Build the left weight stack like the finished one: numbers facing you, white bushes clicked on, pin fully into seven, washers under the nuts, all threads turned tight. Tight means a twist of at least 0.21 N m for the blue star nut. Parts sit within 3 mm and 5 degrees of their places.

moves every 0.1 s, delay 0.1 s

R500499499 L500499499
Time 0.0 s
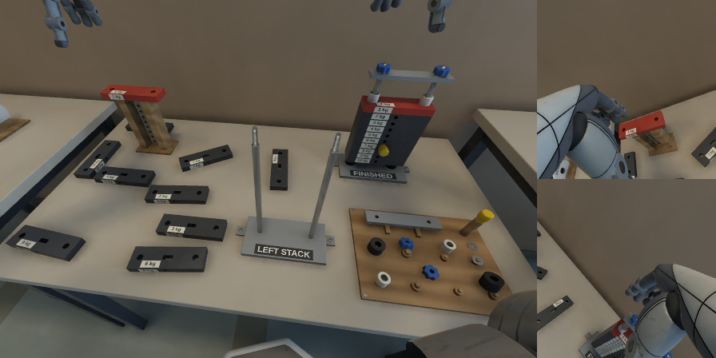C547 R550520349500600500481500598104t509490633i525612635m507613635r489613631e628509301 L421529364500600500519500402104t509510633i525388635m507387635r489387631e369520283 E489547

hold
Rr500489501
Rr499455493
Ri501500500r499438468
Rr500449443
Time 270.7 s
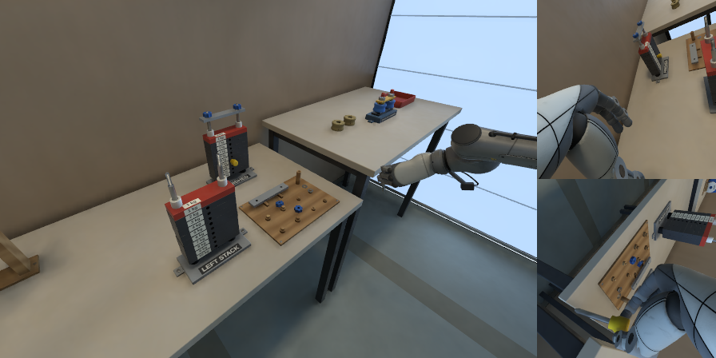C536 R593607399485550585410529468007t516534634i518567636m507548568r489546560e643541288 L376550326501600499476499403062t512488634i526410635m507410635r489457571e352520217 E489536

R469508472514486504500e507516489
R468507474514486504500e507524490
R466507475514486505500e507532489
R464507475513486506500e506540489
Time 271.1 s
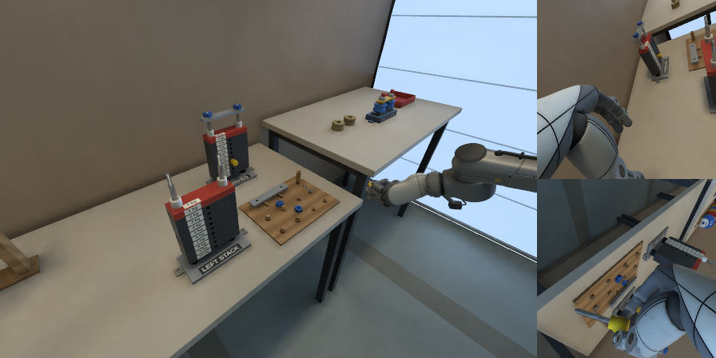C536 R577609386464528589416533456007t516534634i518567636m507548568r489546560e648549280 L376550326501600499476499403062t512488634i526410635m507410635r489457571e352519217 E489536

R462506475513486506500e505552488
R460506475513487507500e501567486
R458506474513487508500e496577483
R457505474512488508500e488577486
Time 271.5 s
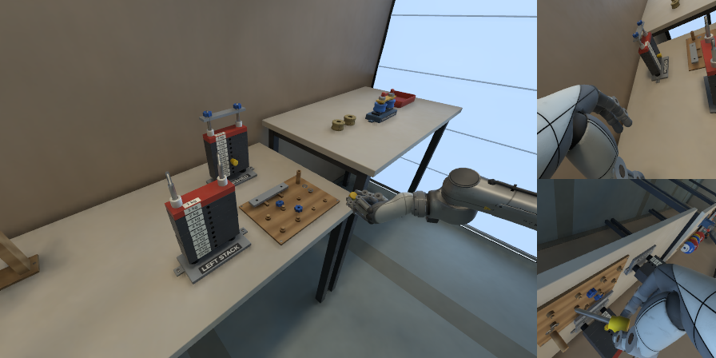C536 R562611377448511585422534447007t516534634i518567636m507548568r489546560e649566276 L376550326501600499476499403062t512488634i526410635m507410635r489457571e352520218 E489536

R455506473511488508500e481576487
R453506473510490507500e477568490
R451506473508491507500e475557493
R451505473506494505500e476546496
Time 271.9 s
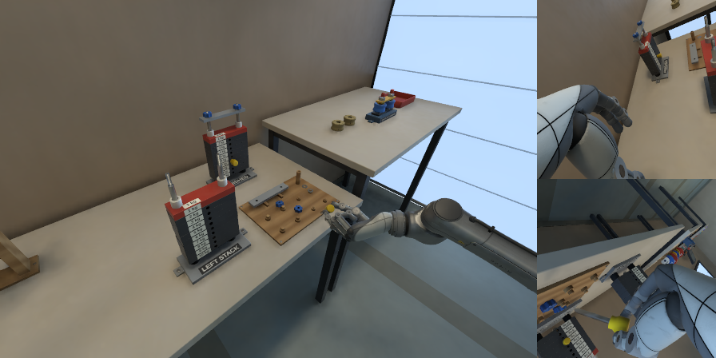C536 R543613366435492576427534441007t516534634i518567636m507548568r489546560e642596270 L376550326500600499476499403062t512488634i526410635m507410635r489457571e352519218 E489536

R451505472e477538495
R451505471e481528498
R451504471
R452504472
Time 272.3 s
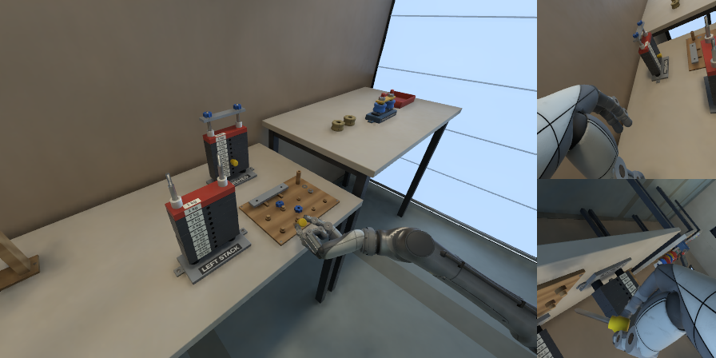C536 R519616353432487573428534439007t516534634i518567636m507548568r489546560e632614269 L376551326500600499476499403062t512488634i526410635m507410635r489457571e352520218 E489536

R453504472500499500500
R452505471
R451504471
R453503472
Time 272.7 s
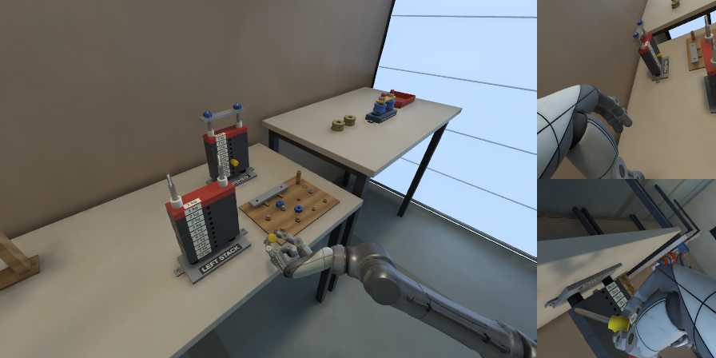C536 R502618343432487572429534439007t516534634i518567636m507548568r489546560e626620271 L376551326500600499476499403062t512488634i526410635m507410635r489457571e352520218 E489536

R457503474e447546482
R465503479e454535483
R474502484e466523488
R485501490
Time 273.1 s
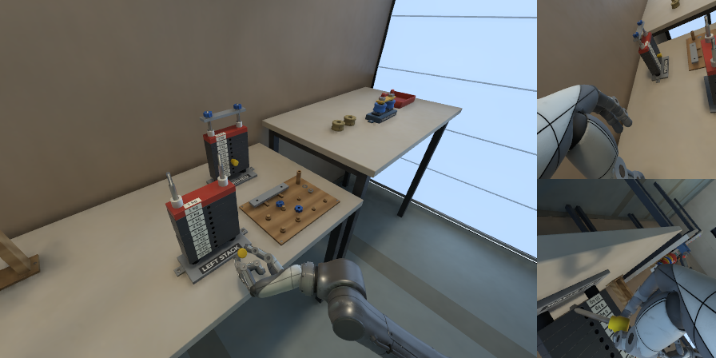C536 R485619334432487572429534439007t516534634i518567636m507548568r489546560e606639264 L376551326501600499476499403062t512488634i526410635m507410635r489457571e353520218 E489536

R494501495
R500500499
hold
hold
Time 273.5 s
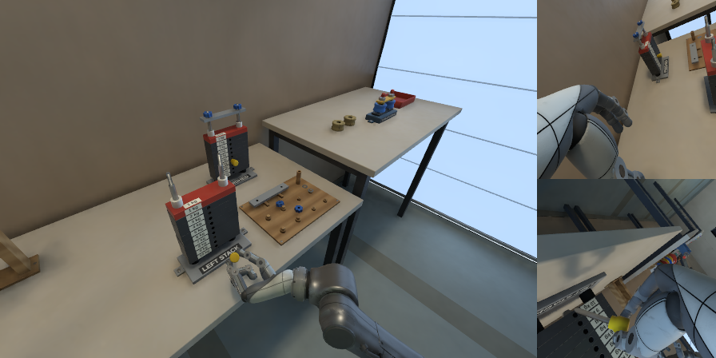C536 R482619332432488572429534439007t516534634i518567636m507548568r489546560e600642262 L376551326501600499476499403062t512488634i526410635m507410635r489457571e353520218 E489536

hold
Rt506523492
R501499501t506523492
Rt506523492
Rt506523492
Rt506523492
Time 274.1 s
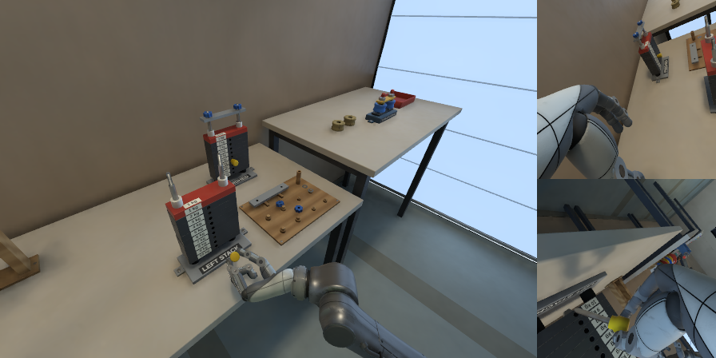C536 R482619333432488572429534439007t516534634i518567636m507548568r489546560e601642263 L376551326501600499476499403062t512488634i526410635m507410635r489457571e353520218 E489536

Rt506522492
R501499500t506522492
R499499501501503501500t506522492
R497498502501506501500t506522492
R494497503501507501500t506522492
R493496504502508501500t506522493i503477491
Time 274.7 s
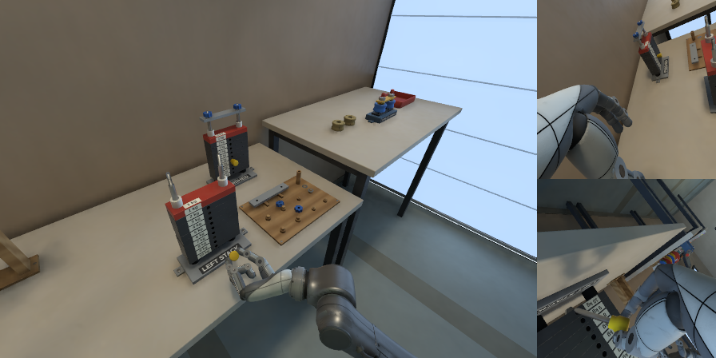C536 R481619334436486575426534443007t516535634i518567636m507548568r489546560e594645258 L376550326501600499476499403062t512488634i526410635m507410635r489457571e353520218 E489536

R494497505502507501500t506522493
R494498506501504501500t506522492
R493500509t506522492
R491500511t506522492
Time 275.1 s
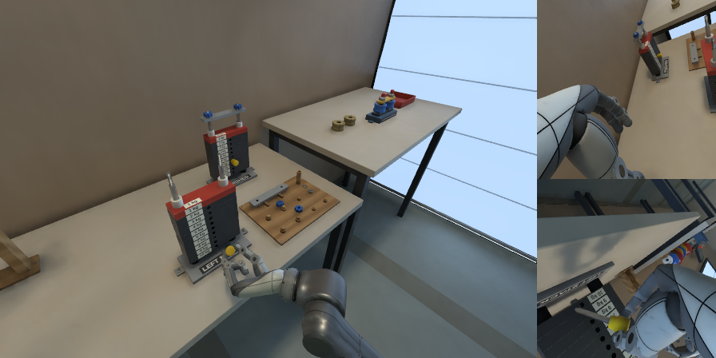C536 R479618336442484580421534449007t516535634i517567636m507548568r489546560e587648255 L376551326501600499476500403062t512488634i526410635m507410635r489457571e353520218 E489536

R489499513t506522492e484502513
R487499515t506522492
R487499516t506522492
R487499515t506522492
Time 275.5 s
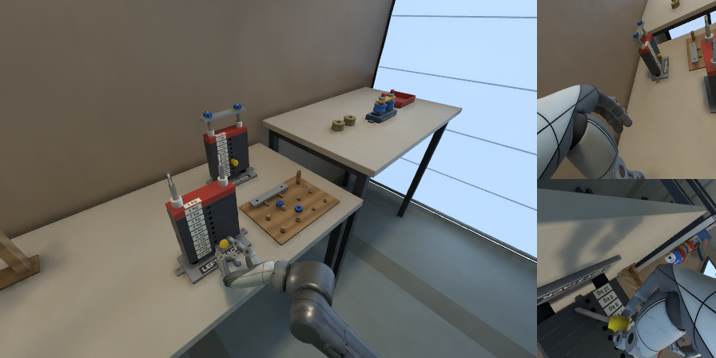C536 R474618342442484580421534449007t516535634i517567636m507548568r489546560e581649260 L376551326500600499476499403062t512488634i526410635m507410635r489457571e353520218 E489536

R490499512t506522492
R494499508t506522492
R497498503t506522492
Rt506522492
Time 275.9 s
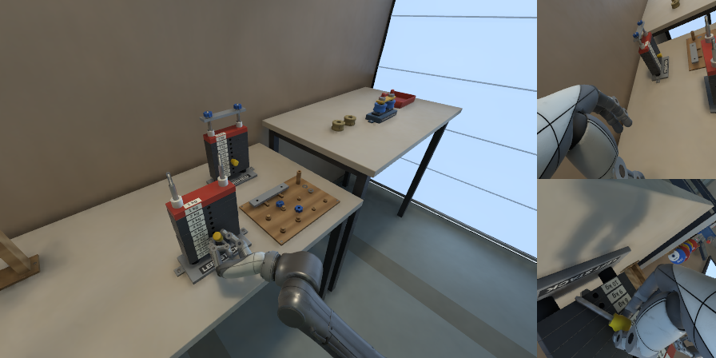C536 R469618347442484580421534449007t516535634i517567636m507548568r489546560e578649266 L376551326501600499476499403062t512488634i526410635m507410635r489457571e353519218 E489536

Rt506522492
Rt506522492
Rt507524491i504475490
Rt507526490i505473488e514493513
R501499500t507527490e529485528
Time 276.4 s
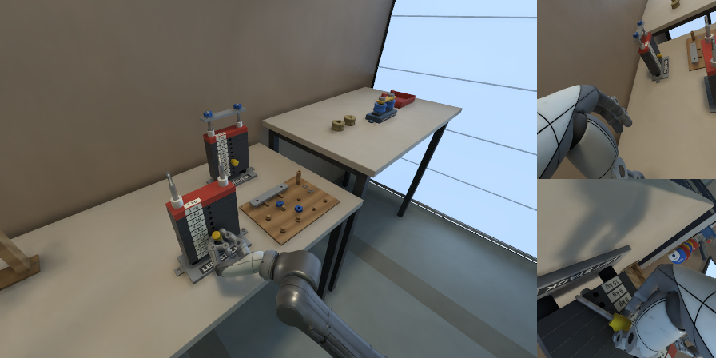C536 R469618347442484580421534449007t516535634i517567636m507548568r489546560e579648268 L376550326501600499476500403062t512488634i526410635m507410635r489457571e353519218 E489536

Rt507527489e535479536
Rt507528490e531478535
Rt507528489e526477533
Rt507528489e521478530
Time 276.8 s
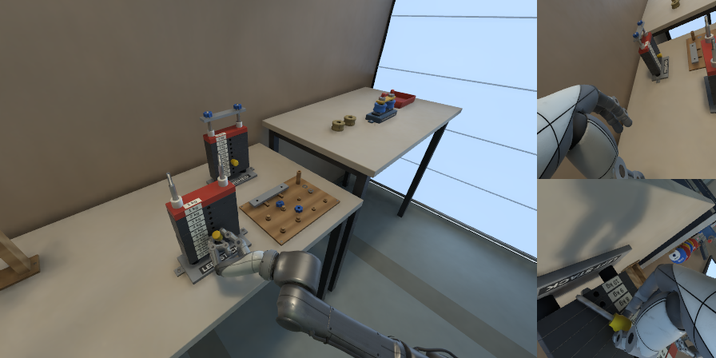C536 R469618347442484580421534449007t516535634i517566635m507548568r489546560e589642278 L376551326501600499476499403062t512488634i526410635m507410635r489457571e353520218 E489536

Rt507528489e518479528
Rt507528489e514480525
Rt507528489e512480523
Rt507528489e510480522
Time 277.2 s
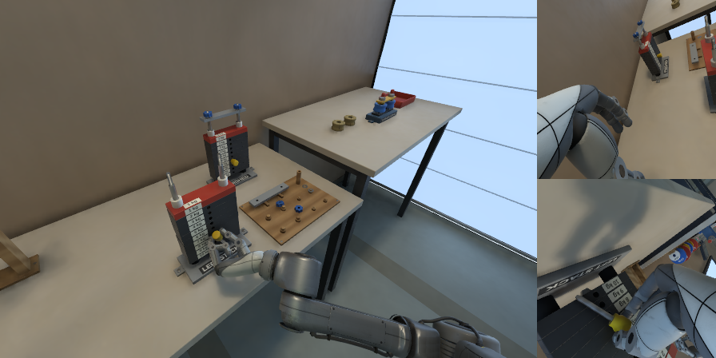C536 R469618347442484580421534449007t516534634i517566635m507548568r489546560e596633290 L376551326501600499476499403062t512488634i526410635m507410635r489457571e353519218 E489536

R502499498t507528489e509483519
R508496492t507528489e511488508
R514494485t507528489e515493497
R519491478t507528489
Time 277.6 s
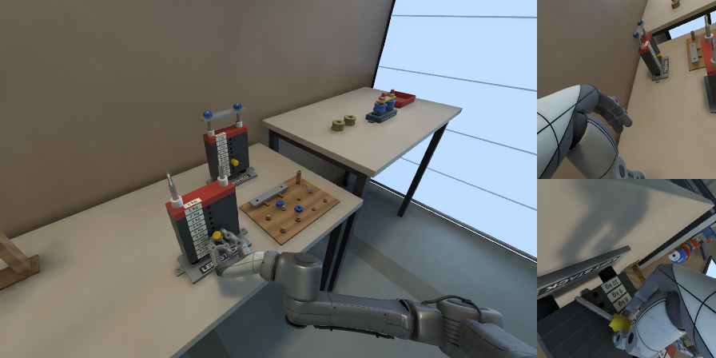C536 R471617345442484580421534449007t516534634i517566635m507548568r489546560e603626295 L376551326501600499476499403062t512488634i526410635m507410635r489457571e353519217 E489536

R522490476501499500500t507528489
R521491478505496499500
R518493482508493498500
R513495488511491497500
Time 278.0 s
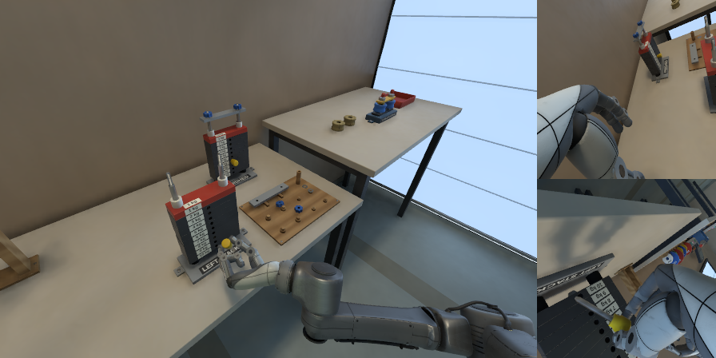C536 R478614337440483578423536448007t516534634i517566635m507548568r489546560e610623292 L376550326501600499476500403062t512488634i526410635m507410635r489457571e353520218 E489536

R510497493512489496500
R507498497512489495500
R506498499513489495500
R505498499513489496500
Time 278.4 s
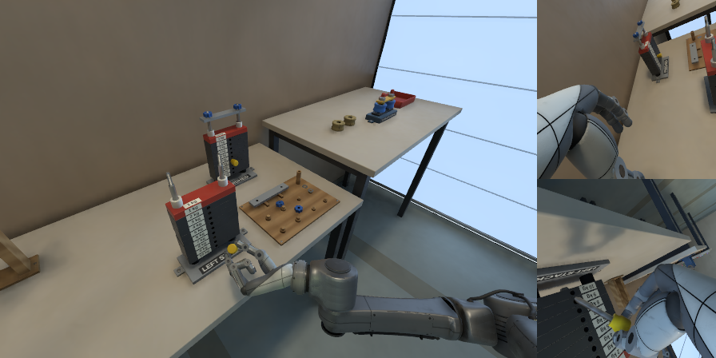C536 R482613333428475565433549445007t516534634i517566635m507548568r489546560e618614294 L376551326501600499476499403062t512488634i526410635m507410635r489457571e352520218 E489536

R504499499512489496500
R504498499512489496500
R504498499512489495500
R504499500513489495500
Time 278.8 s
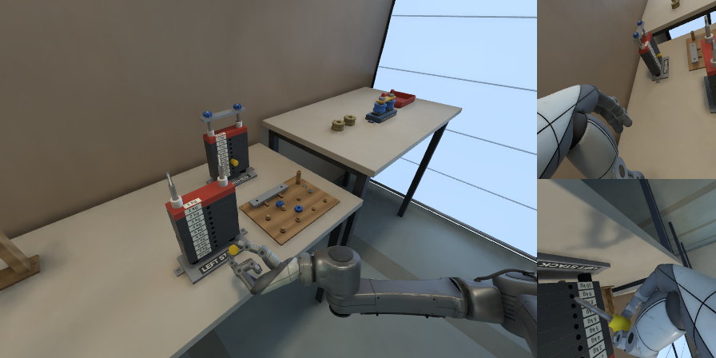C536 R483612332417469546446564446007t516534634i517566635m507548568r489546560e621603301 L376551326501600499476499403062t512488634i526410635m507410635r489457571e352520217 E489536

R503499501512489496500
R503500501512488496500
R502500501512489495500
R502500501513489495500t507528489
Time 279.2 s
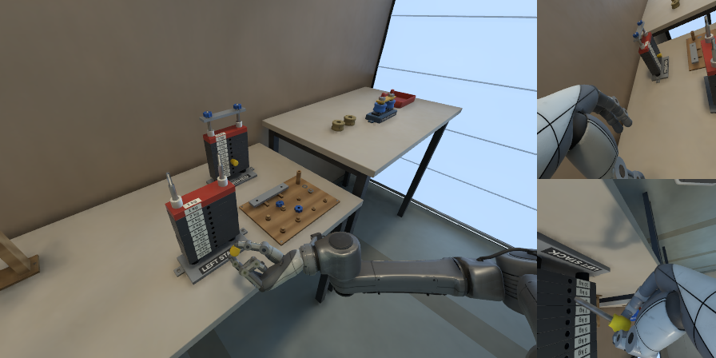C536 R484612331409468526459577451007t516534634i517566635m507548568r489546560e622595307 L376551326500600499476499403062t512488634i526410635m507410635r489457571e352520217 E489536

R502500501513489495500t507528489
R502500502512489496500t507528489
R501501502512489496500t507528489
R500502502512489495500t507528489
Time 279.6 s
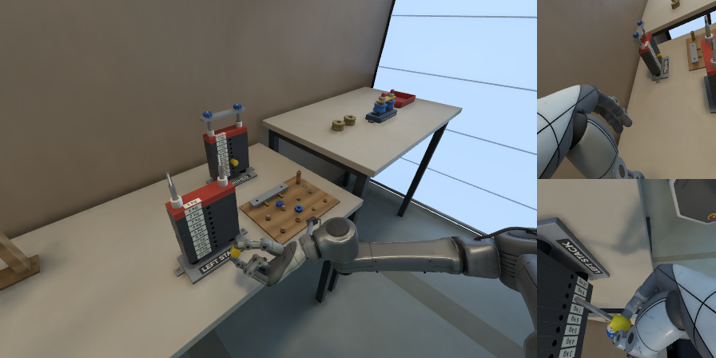C536 R484613331404471506471587460007t516534634i517566635m507548568r489546560e620588312 L376551326500600499476499403062t512488634i526410635m507410635r489457571e352520217 E489536

R500501503512489495500t507528489
R500502503512489495500t507528489
R499502503513489495500t507528489
R499502503512489496500t507528489
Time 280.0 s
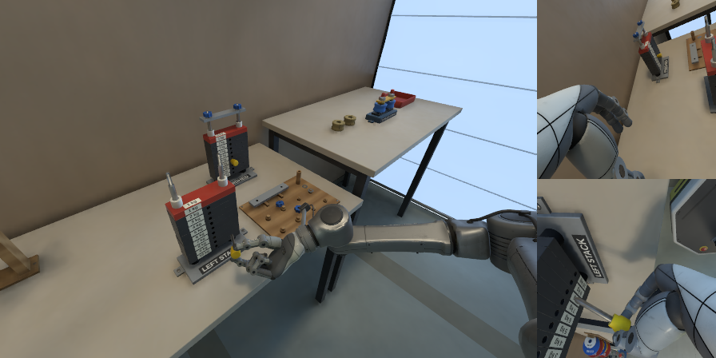C536 R484614332403478488482594471007t516534634i517566635m507548568r489546560e617584316 L376551326500600499476499403062t512488634i526410635m507410635r489457571e353520217 E489536

R499502504512489496500t507528489
R499503504513489495500t507528489
R498502503513489495500t507528489
R498502503512490495500t507528489
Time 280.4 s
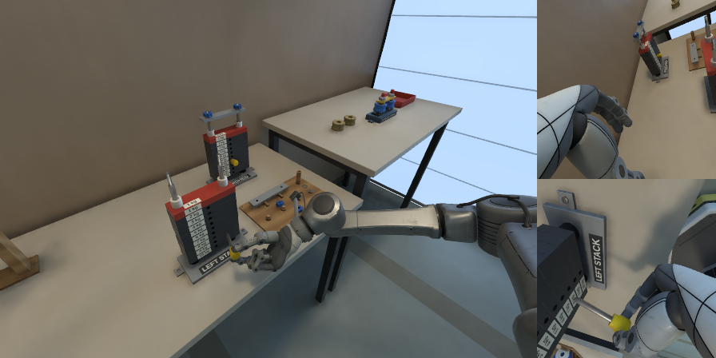C536 R483616333406488470491599486007t516534634i517566635m507548568r489546560e613579322 L376551325500600499476499403062t512488634i526410635m507410635r489457571e352519217 E489536

R498502503512490496500t507528489
R498502503511490496500t507528489
R498502502510491496500t507528489
R499501501508493497500t507528489
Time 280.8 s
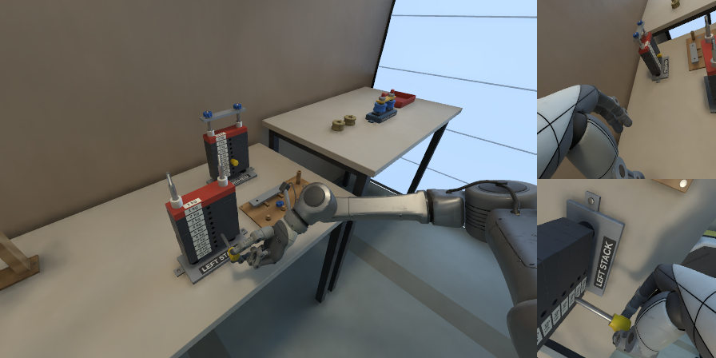C536 R482618334411501453499600504007t516534634i517566635m507548568r489546560e607573327 L376551325500600499476499403062t512488634i526410635m507410635r489457571e353519217 E489536

R500500501506495498500t507528489
Rt507528489
Rt507528489
Rt507528489
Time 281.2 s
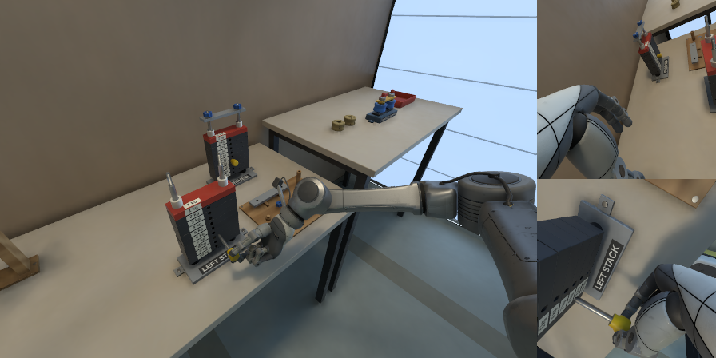C536 R482619334415507448501599511007t516534634i517566635m507548568r489546560e606572328 L376551325501600499476499403062t512488634i526410635m507410635r489457571e353519217 E489536

Rt507528489
Rt507528489
R500499500499499499500t507528489
R499499501498498498500t507528489
R498499502498498498500t507528489
R498499502497498497500t507528489i504474489
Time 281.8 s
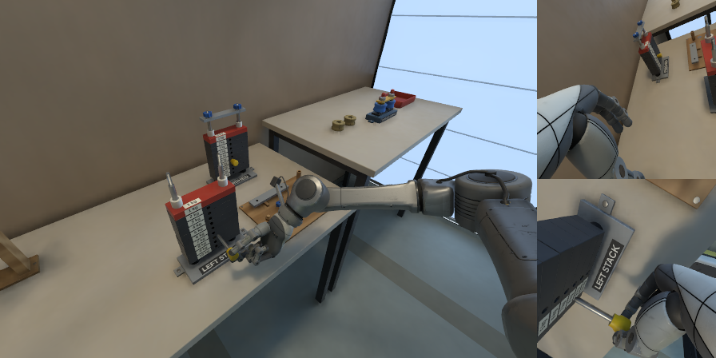C536 R481619335416507447503600509007t516534634i517566635m507548568r489546560e604571330 L376551325501600499476499403062t512488634i526410635m507410635r489457571e353519217 E489536

R498499502497498498500t507528489
R498499503498498498500t507528489i500472487
R496499505t508527489i492471485
R495498505t509527489i494470485
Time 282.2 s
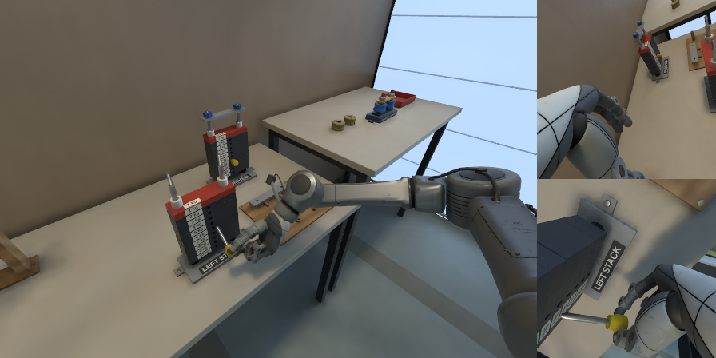C536 R480619336417508444506600506006t516535634i519566635m507548568r489546560e600571331 L376551325500600499476499403062t512488634i526410635m507410635r489457571e353519217 E489536

R495499506t510528489i503473488
R495499506t510528489i505474490
R495499506t510528489
R495499505t510528489i505474489
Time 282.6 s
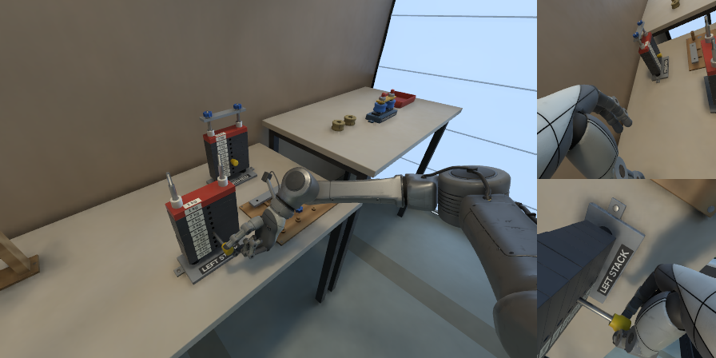C536 R478619339417508444506600506007t516535634i516567636m507548568r489546560e598571332 L376551325501600499476499403062t512488634i526410635m507410635r489457571e353519217 E489536

R498499503t509527489
Rt509527489
Rt509527489i505473489
Rt509527489
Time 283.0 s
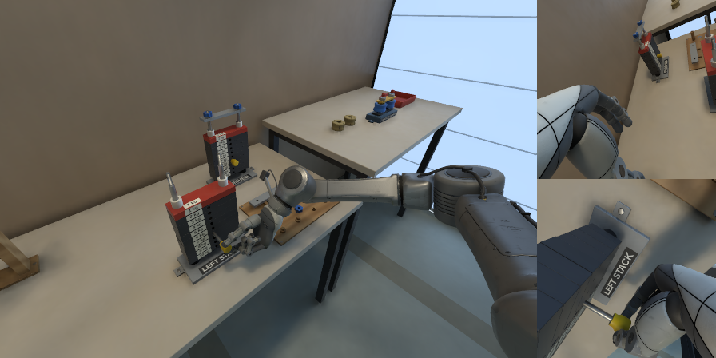C536 R477618340417508444506600506006t516535634i517567636m507548568r489546560e596572333 L376551325501600499476499403062t512488634i526410635m507410635r489457571e353519217 E489536

R500500500t509527489
R497499504500501500500t509527489
R494499507500502500500t509527489
R492499509500503501500t509527489
R492499510500504501500t509527489
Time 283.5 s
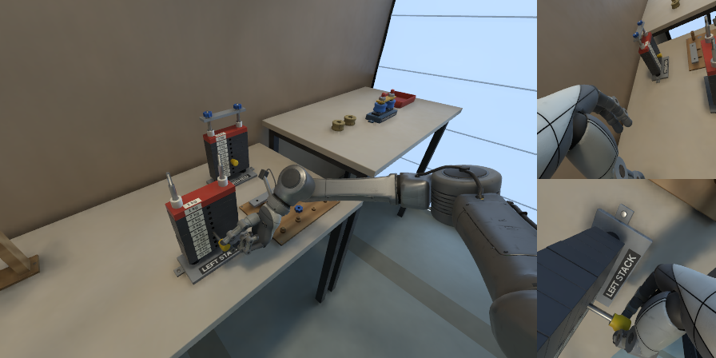C536 R475619342416508446506600505006t516535634i517567636m507548568r489546560e594572334 L376551325501600499476499403062t512488634i526410635m507410635r489457571e353519217 E489536

R491499511501505500500t509527489
R491499511501505500500t509527489
R492499509t509527489
R495499507500502500500t509527489
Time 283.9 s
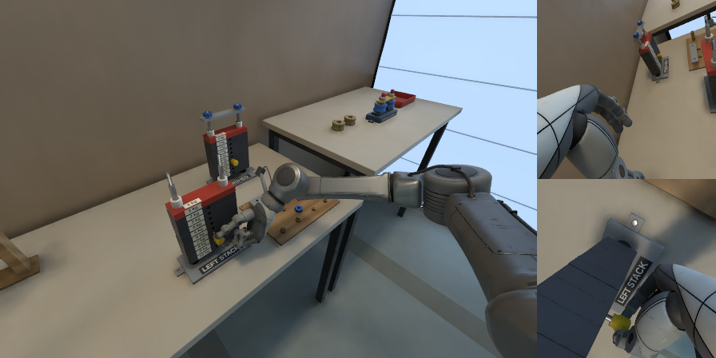C536 R471619347414508450506600506006t516535634i517567636m507548568r489546560e592572335 L376551325501600499476499403062t512488634i526410635m507410635r489457571e353519217 E489536

R498499504t509527489
R500499501t509527489
Rt509527489
Rt509527489
